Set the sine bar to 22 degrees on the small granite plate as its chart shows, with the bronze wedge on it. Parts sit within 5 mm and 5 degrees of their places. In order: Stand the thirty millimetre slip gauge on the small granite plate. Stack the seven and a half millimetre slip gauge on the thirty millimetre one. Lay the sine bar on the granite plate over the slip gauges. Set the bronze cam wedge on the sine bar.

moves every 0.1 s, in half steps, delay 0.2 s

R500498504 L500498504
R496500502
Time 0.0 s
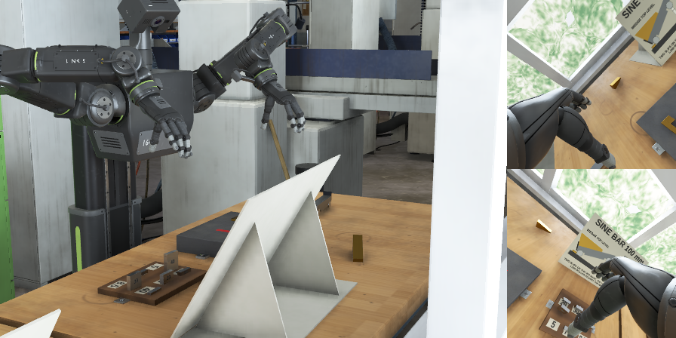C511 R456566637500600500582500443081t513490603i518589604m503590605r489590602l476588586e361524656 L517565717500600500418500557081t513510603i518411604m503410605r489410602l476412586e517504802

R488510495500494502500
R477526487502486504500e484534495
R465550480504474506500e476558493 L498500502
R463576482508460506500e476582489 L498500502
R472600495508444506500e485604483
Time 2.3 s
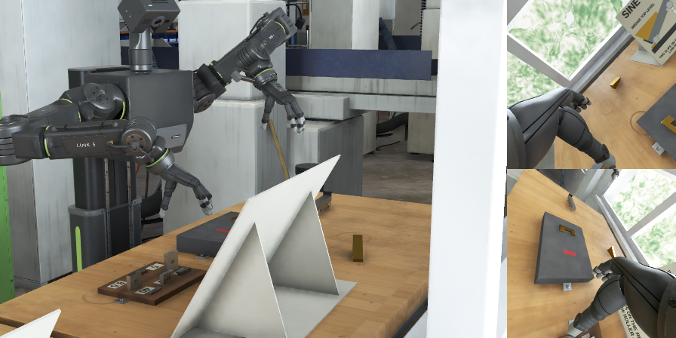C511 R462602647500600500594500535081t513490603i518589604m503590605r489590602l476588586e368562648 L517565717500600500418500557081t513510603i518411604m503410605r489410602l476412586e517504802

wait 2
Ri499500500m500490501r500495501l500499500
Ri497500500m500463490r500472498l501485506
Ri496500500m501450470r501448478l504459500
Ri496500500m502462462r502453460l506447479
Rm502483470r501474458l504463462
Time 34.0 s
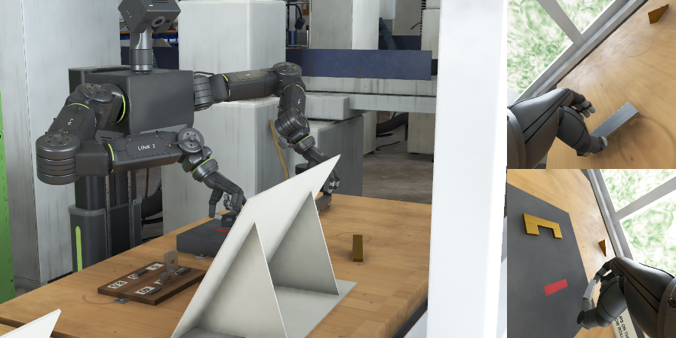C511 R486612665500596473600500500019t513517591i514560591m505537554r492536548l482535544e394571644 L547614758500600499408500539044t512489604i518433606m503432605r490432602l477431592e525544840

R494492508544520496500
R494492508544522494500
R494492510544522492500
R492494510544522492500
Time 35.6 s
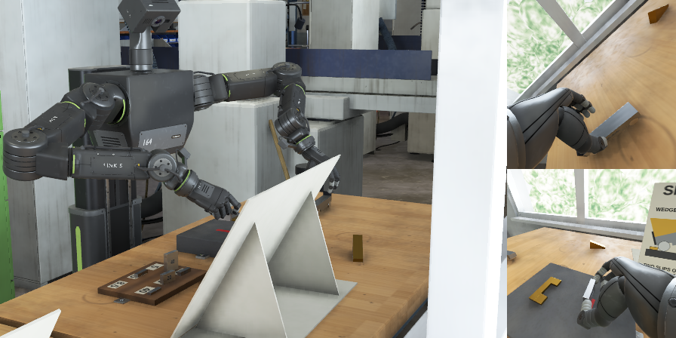C511 R483610674529576557589500455019t513517591i514560591m505538553r492536547l481535543e376569647 L547614758500600499408500539044t512489604i518433606m503432605r490432602l477431592e525544840

hold
hold
hold
R498500502
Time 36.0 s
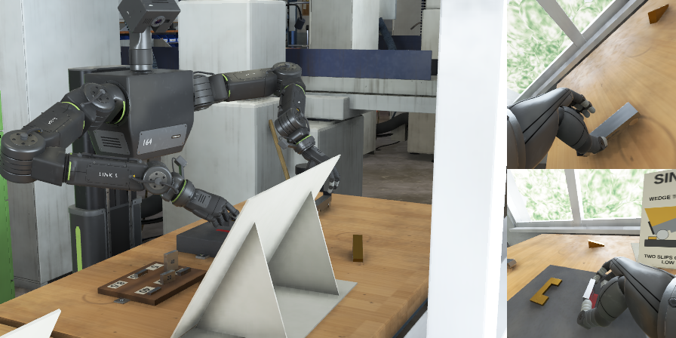C511 R483614675534571562587500451019t513517591i514560591m505538553r492536547l481535543e374570648 L547614758500600499408500539044t512489604i518433606m503432605r490432602l477431592e525544840

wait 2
R500500502498500500500
R498500502494500504500
R498502502492500506500
R498502502488500507500
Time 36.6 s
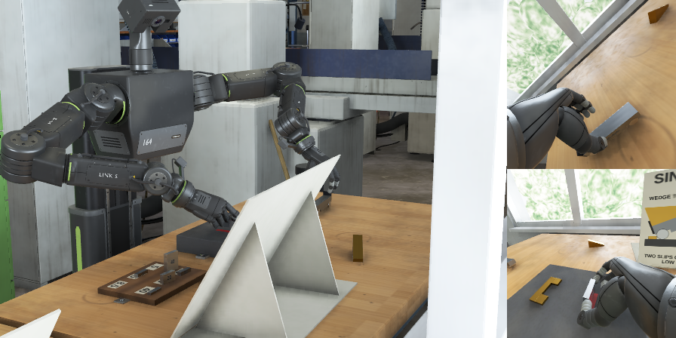C511 R483614675534571561587500451019t513517591i514560591m505538553r492536547l481535543e374571648 L547614758500600499408500539044t512489604i518433606m503432605r490432602l477431592e525544839

R498502500488500507500
R498502500488500507500
R498504500490500506500
R498506502
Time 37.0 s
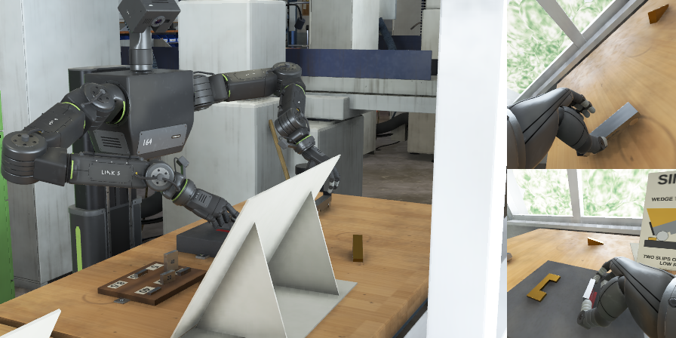C511 R482615675532576557587500451019t513517591i514560591m505538553r492536547l481535543e375571648 L547614758500600499408500539044t512489604i518433606m503432605r490432602l477431592e525544840

R498508502
R498508502
R498508502
hold
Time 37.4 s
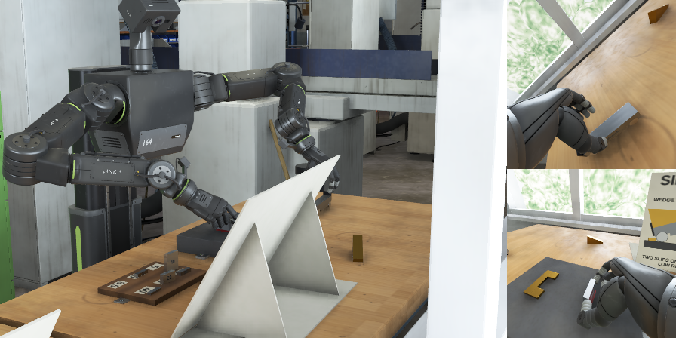C511 R482616675530578554587501451019t513517591i514560591m505538553r492536547l481535543e375572648 L547614758500600499408500539044t512489604i518433606m503432605r490432602l477431592e525544840

R498504502
hold
hold
R498498502
hold
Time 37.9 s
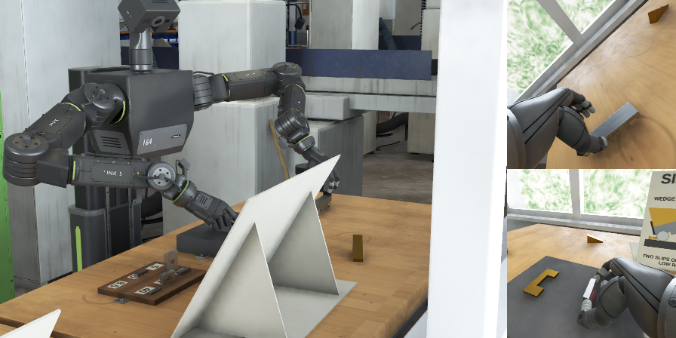C511 R482617675530578554587500451019t514517590i514560591m505538553r492536547l481535543e375572648 L547614758500600499408500539044t512489604i518433606m503432605r490432602l477431592e525544839

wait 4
Rt500502500i501496499
Rt500501500i500499500
Rt500499500i500501500
R500500500t500498500i500502500
Rt500497500i500502500
Rt500497500i500502500
Rt498494500i499506500m500499503r500499502l500499502
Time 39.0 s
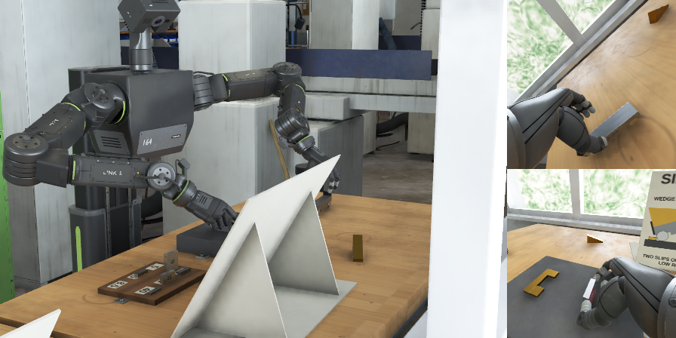C511 R482617675530578554587500451022t513516591i514562592m505538553r492536547l481535543e375572648 L547614758500600499408500539044t512489604i518433606m503432605r490432602l477431592e525544840

R498498502t498496500m500499506r500499503l500499503
Rt499497500m500499506r500497504
Rt501499500m500500505r500499505l501499505
R496492498m500500504
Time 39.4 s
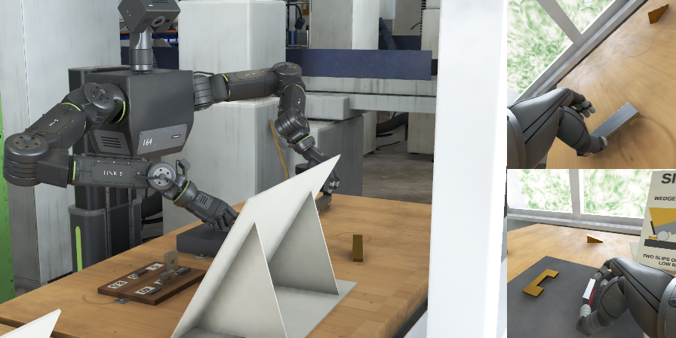C511 R482617675530578554587500451030t512510591i513568592m505537557r492535549l481534545e375572648 L547614758500600499408500539044t512489604i518433606m503432605r490432602l477431592e525544839

R491480488
R479464469496500502500r500500502
R464450446490500506500
R449450426484498509500
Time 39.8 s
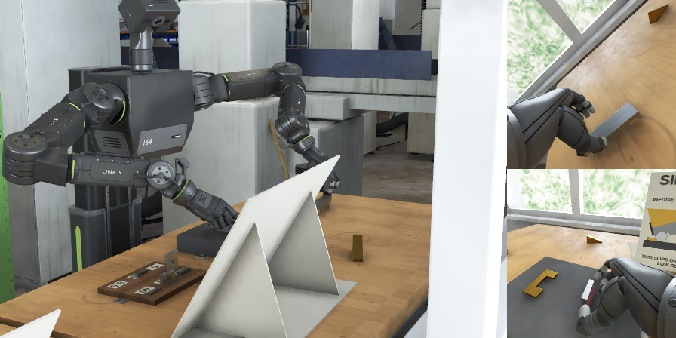C511 R482616674530579554587501451030t513510591i513568592m505537562r492534554l482533549e375571648 L547614758500600499408500539044t512489604i518433606m503432605r490432602l477431592e525544840

R434460407475498513500r500500501
R424476397471498517500
R419488388465498519500
R417498388463498520500
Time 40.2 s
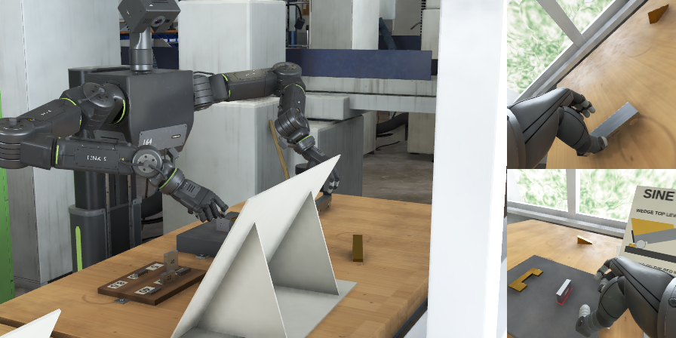C511 R474609662526585547587500452030t513510591i513568592m505537562r492534555l482533550e369563648 L547614758500600499408500539044t512489604i518433606m503432605r490432602l477431592e525544840

R415504388463498522500
R415510388463498522500
R415514390463498522500
R417522392463498520500
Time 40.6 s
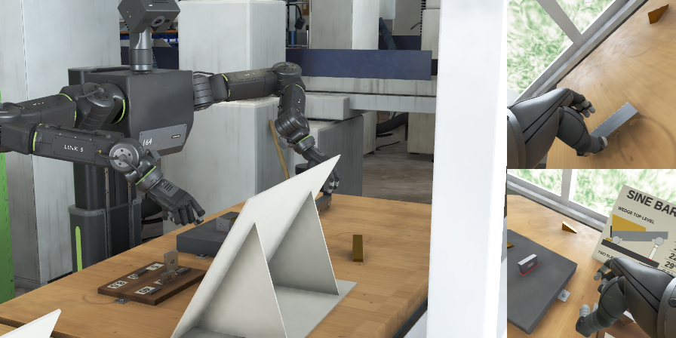C511 R461609643516594530588500452030t513510591i513568592m505537562r492534556l482533550e361555651 L547614758500600499408500539044t512489604i518433606m503432605r490432602l477431592e525544840

R418532396463500518500
R428542407467500517500
R443554427473500513500
R460560452481500511500
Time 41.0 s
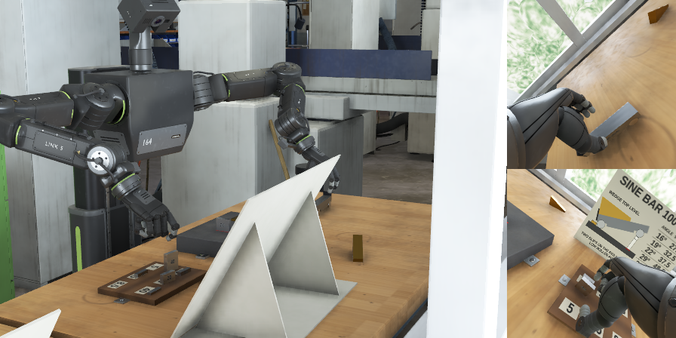C511 R448613625505599511588500453030t513510591i513568592m505537562r492534556l482533550e356550653 L547614758500600499408500539044t512489604i518433606m503432605r490432602l477431592e525544839

R479558475
R490544490494500504500
R496526498
hold
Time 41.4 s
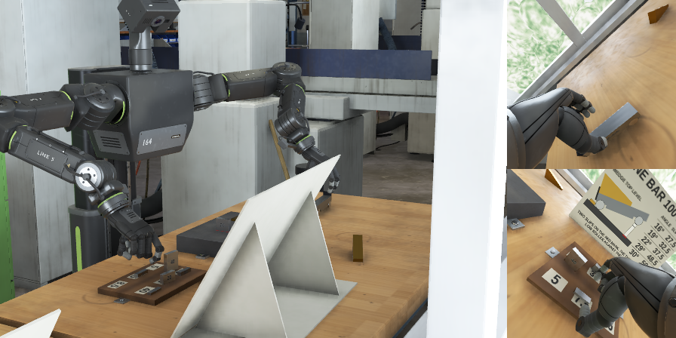C511 R441622617500600501588501453030t513510591i513568592m505537562r492534556l482533550e356551653 L547614758500600499408500539044t512489604i518433606m503432605r490432602l477431592e525544839

hold
hold
hold
R500500502t500504500i500495500
R500504504500500498500t501510500i501489500
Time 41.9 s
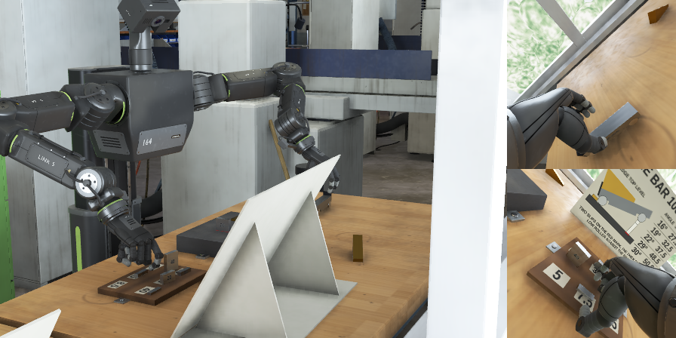C511 R441625616499600500588500453030t513510591i513568592m505537562r492534556l482533550e357552653 L547614758500600499408500539044t512489604i518433606m503432605r490432602l477431592e525544839

R500510504t501511500i501488500
R498512504t501504500i500499500
R498512502t500502499i500499499m500500499r500500498l500500499
R500512502t500497500i500498500m500500501r499500500l500500501
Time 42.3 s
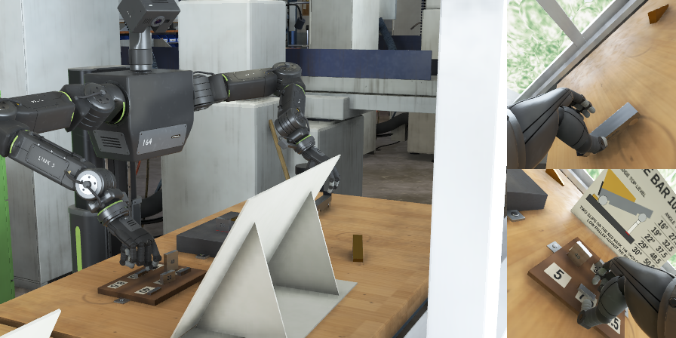C511 R441626617500600500588500453016t514519591i514558592m505537562r492534556l482533550e357552653 L547614758500600500408500539044t512489604i518433606m503432605r490432602l477431592e525544839

R500512502t500500499r500500501
R500510502t500503500m500500501r500500501l500500501
R500508502
R498506502t500502500
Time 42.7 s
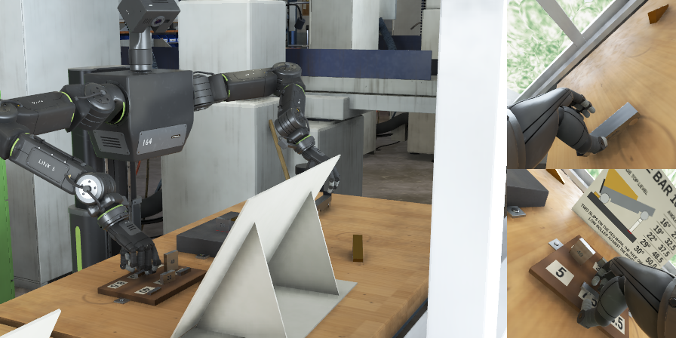C511 R441628617500600500588500453016t514518590i514557592m505537563r492534556l482533550e357553653 L547614758500600500408500539044t512489604i518433606m503432605r490432602l477431592e525544839

R498506502t500501499i500496499m500500499r500500499l500500499
R500498502t501504498i501494498m500500497r500500497l501500498
R498498502i501494498
Rt501505499m500500497l501500498
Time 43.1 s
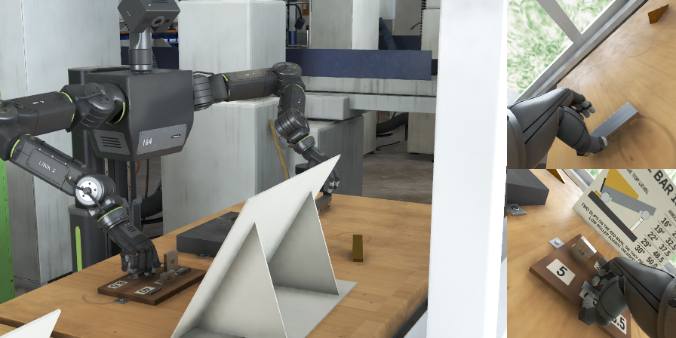C511 R441629617500600500588500453012t514521590i515555591m505537562r492534555l482533550e357553652 L547614758500600499408500539044t512489604i518433606m503432605r490432602l477431592e525544839

Rm500500497r500500498l501500498
Rt500503500r500500498
Rt500502500m500500497r500500498l500500498
R500498502t500497502i499504503m500499500r500500499l500500499
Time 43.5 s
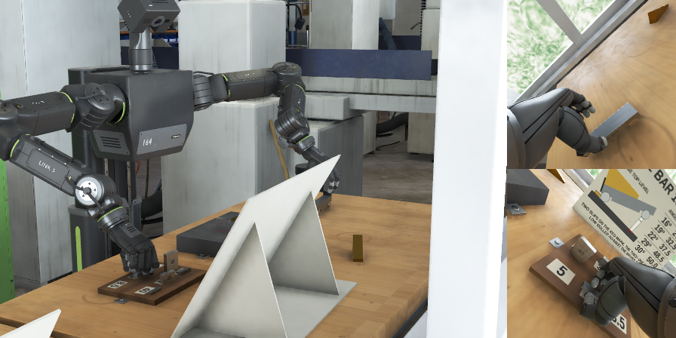C511 R441629616500600500588500453004t515527589i515550589m505537558r492534552l483533547e357553652 L547614758500600500408500539044t512489604i518433606m503432605r490432602l477431592e525544839

Rm500500505r500500504l500500503
Rt500503501i500497502l500500504
Rt500504500
hold
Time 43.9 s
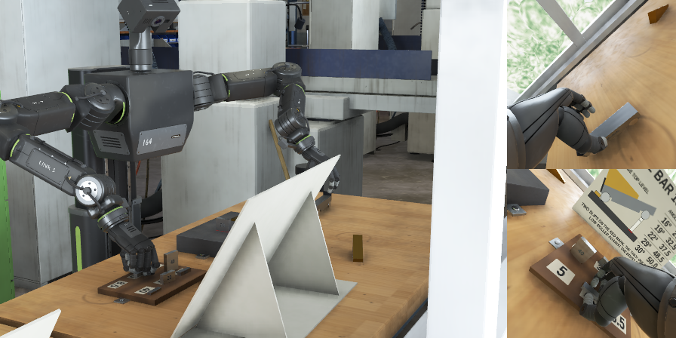C511 R441629617500600500588500453007t515525590i515553591m505536560r492533553l482533548e357553652 L547614758500600499408500539044t512489604i518433606m503432605r490432602l477431592e525544839

Rt500503500i501495500
Rt500500499i500499499
Rt500502498i500497498m500500499r500500499l500500499
Rt501504497i501496497m500500497r500500497l500500498
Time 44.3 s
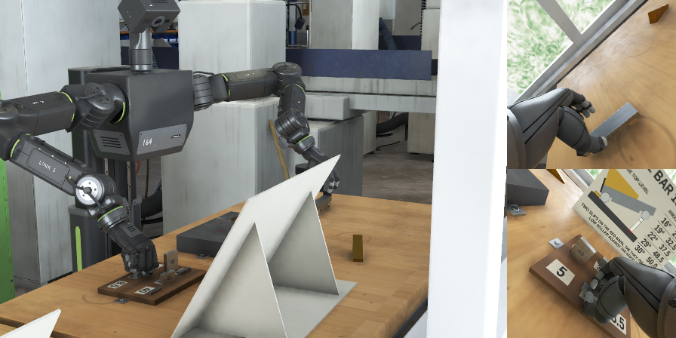C511 R441628616500600500588500453001t515529591i516548592m505537562r492534555l482533550e357553652 L547614758500600499408500539044t512489604i518433606m503432605r490432602l477431592e525544839

Rl501500498
R500486502500498500500m500500497l501500498
R500470504500496500500t500504499m500500497r500500498l501500498
R505448512498486500500r500500498l500500498
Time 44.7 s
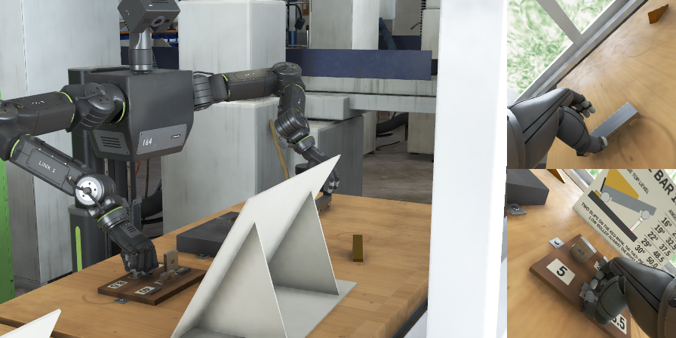C511 R441629616500600500588500453000t515529589i516547591m506537559r492534553l483533548e357553652 L547614758500600500408500539044t512489604i518433606m503432605r490432602l477431592e525544839

R515430527498472498500m500500497r500500498l500500498
R526426543498460498500
R538430556500452498500i500495498m500500498r500500498l500500498
R545444566500450498500m500500498r500500498
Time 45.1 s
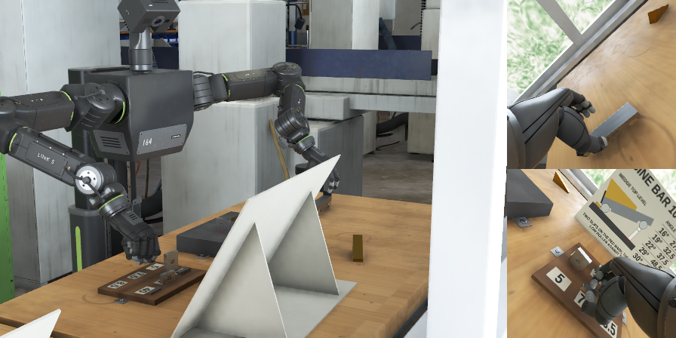C511 R443621618501600499592499461000t515529590i516547591m506537556r492533551l482533546e356551653 L547614758500600500408500539044t512489604i518433606m503432605r490432602l477431592e525544839

R549456570500448498500
R551466570500448498500
R549472570500448498500t501505498m500501499r500501499l500501499
R549476570502448498500
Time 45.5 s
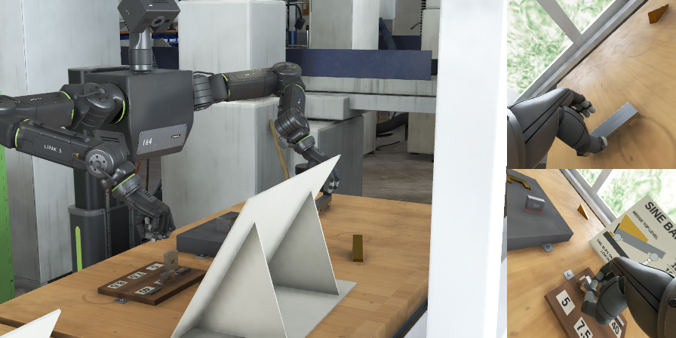C511 R450612628502600499599498487000t515529590i515547591m506537554r492533549l482533544e357551653 L547614758500600500408500539044t512489604i518433606m503432605r490432602l477431592e525544839

R547478568502448498500
R547480568502448498500
R545482568500448498500r499501499l500501499
R545484568500448498500
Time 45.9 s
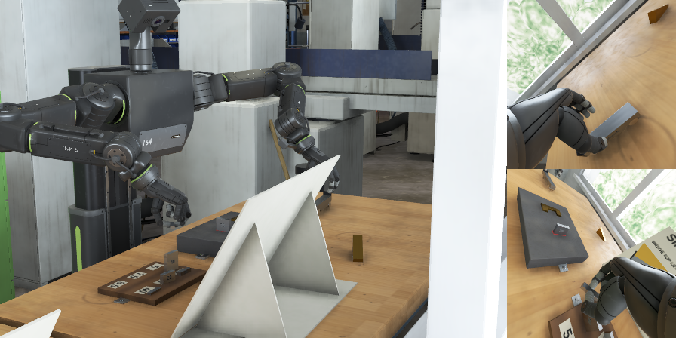C511 R457609639502600500599498515001t515529590i515547591m506538553r492534548l482534543e361555650 L547614758500600500408500539044t512489604i518433606m503432605r490432602l477431592e525544839

R545484568500448498500
R547484568502448498500
R549484568502448498500
R549486570502448498500e577536485
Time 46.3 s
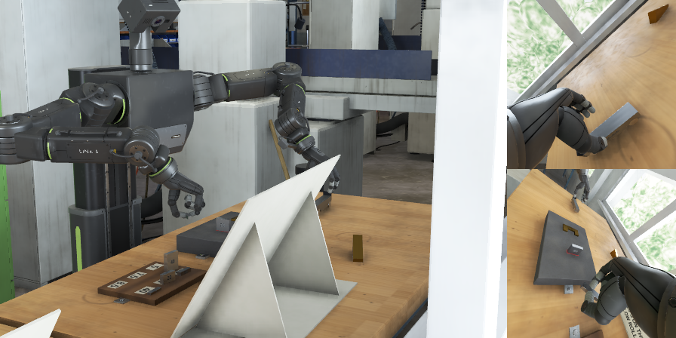C511 R465606649503600501590497543001t515529590i515547591m506538553r491535547l482535543e369561648 L547614758500600500408500539044t512489604i518433606m503432605r490432602l477431592e525544839

R551488572502448498500e581534487
R553492576502450498500
R555496580502450498500
R553508578502452498500e592528498
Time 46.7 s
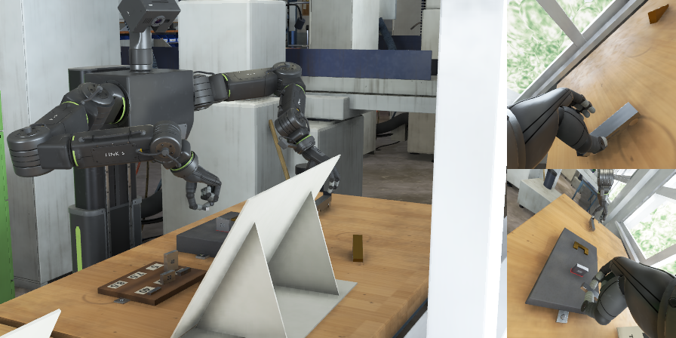C511 R473604660503600503575496566001t515529590i515547591m506538553r491535547l482535543e380567645 L547614758500600500408500539044t512489604i518433606m503432605r490432602l477431592e525544839

R549524570502454498500e586518500
R536538554502464498500
R521542531500476498500
R507534514
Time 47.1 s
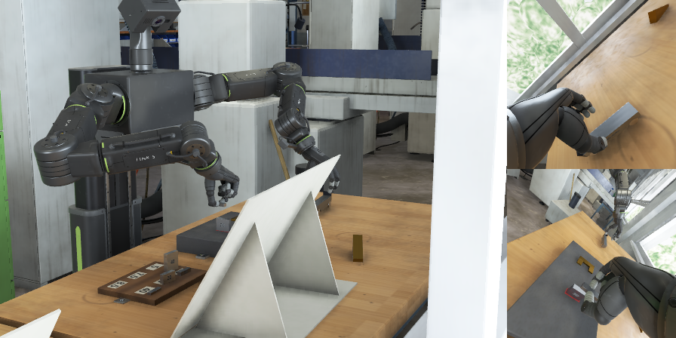C511 R481606672503600505555494583001t515529590i515547591m506538553r491535547l482535543e395572645 L547614758500600500408500539044t512489604i518433606m503432605r490432602l477431592e525544839

R500520506
hold
hold
R498500500
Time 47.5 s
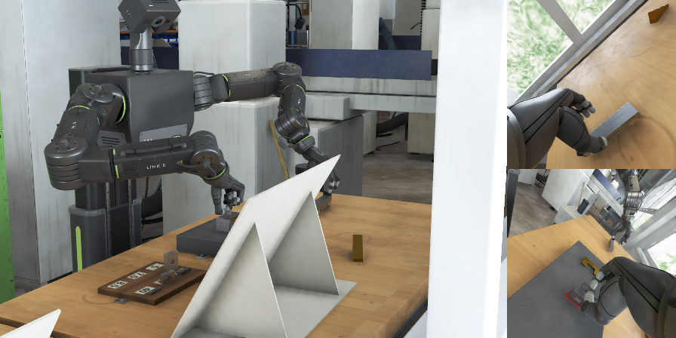C511 R483611675503600505548494587001t515529590i515547591m506538553r491535547l482535543e399574645 L547614758500600499408500539044t512489604i518433606m503432605r490432602l477431592e525544840

hold
R498500500
R496502500
R496504500
R494506500500500502500
R496506500
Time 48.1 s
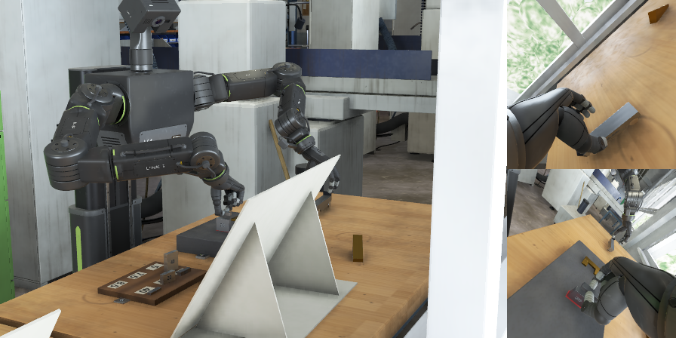C511 R483612675503600505548494587001t515529590i515547591m506538553r491535547l482535543e399574645 L547614758500600499408500539044t512489604i518433606m503432605r490432602l477431592e525544840

R496506500
R498506500
R498506500
R498506502
